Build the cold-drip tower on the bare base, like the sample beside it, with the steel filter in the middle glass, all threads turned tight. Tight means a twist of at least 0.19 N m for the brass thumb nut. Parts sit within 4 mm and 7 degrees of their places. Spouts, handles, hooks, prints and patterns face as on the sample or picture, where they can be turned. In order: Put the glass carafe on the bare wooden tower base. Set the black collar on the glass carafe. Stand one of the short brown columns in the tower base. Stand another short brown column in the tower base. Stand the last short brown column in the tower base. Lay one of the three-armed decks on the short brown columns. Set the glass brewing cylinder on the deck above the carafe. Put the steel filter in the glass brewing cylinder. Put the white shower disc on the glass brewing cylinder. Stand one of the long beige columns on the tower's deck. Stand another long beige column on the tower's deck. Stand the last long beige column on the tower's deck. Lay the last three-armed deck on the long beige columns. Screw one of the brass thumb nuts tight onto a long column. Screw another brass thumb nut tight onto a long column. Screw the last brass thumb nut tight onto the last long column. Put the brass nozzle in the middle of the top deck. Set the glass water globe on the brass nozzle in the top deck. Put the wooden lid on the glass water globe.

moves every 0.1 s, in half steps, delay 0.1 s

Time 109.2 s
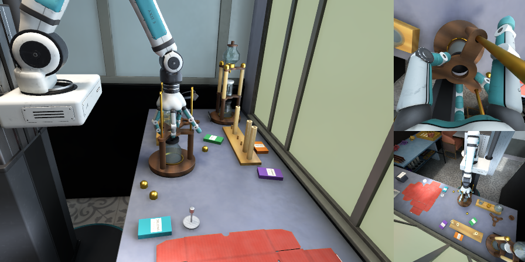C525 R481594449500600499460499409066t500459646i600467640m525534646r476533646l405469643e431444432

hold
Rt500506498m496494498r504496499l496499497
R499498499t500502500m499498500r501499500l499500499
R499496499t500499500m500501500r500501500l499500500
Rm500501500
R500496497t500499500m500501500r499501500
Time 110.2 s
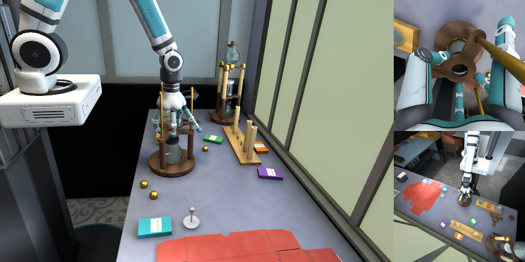C525 R481592449501600499460500409073t500456647i600467640m527537647r474536646l403469642e430443432

R497478497i508498494l494498496
R499484499t500499500r499501500l489496491
Ri511496490l492497494
Rl495498496
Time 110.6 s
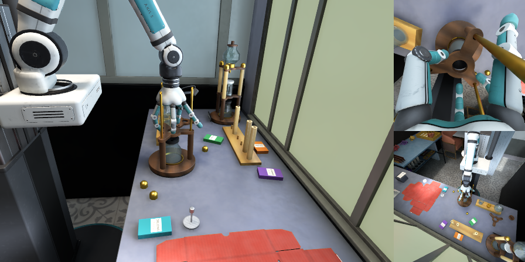C525 R481588449501600499460500409078t500453647i604466637m528538647r472538646l397467637e427441431

Rl490497492
R499496499t500502500i507498494m499499500r501499500
R500484497
R500466497t500505499i504499497m497496499r503496499l498499498
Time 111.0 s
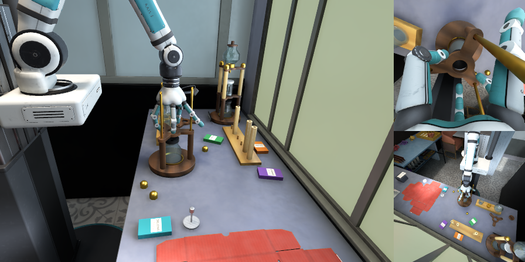C525 R481587449500600499460499409076t500454647i610464632m528538647r473538646l389464631e426441430

R497442497t500501500i503499497m498498500r501498500l498499498
R497420497t500503500i501500499m498498500r501498500
R499398499t500499501m500500501r500500501
R499384501501498501500i501500499
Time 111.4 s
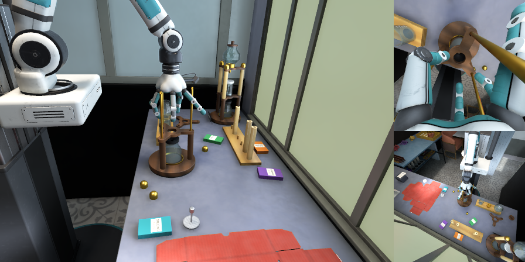C525 R481571449501600499460500409071t500457647i612464630m526535647r474535646l388464630e413436426

R495384515503496500500t500499500m500501500
R490394533503494500500
R483416556503492497500
R478438577503492497500
